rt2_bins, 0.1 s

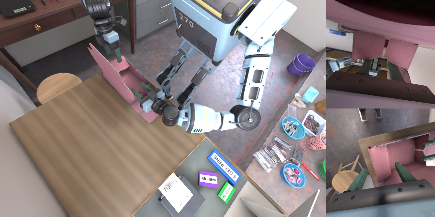R 462 -171 867, -1 25 -97, 0 97 25, 80. L 471 19 826, -1 -99 -13, 100 -1 0, 44. Base. Camera 741 332 1448, -40 -23 -89, -71 69 15

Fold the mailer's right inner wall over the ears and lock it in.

0 128 128 128 128 128 128 71 128 128 128 128 128 128 150 128 128 128
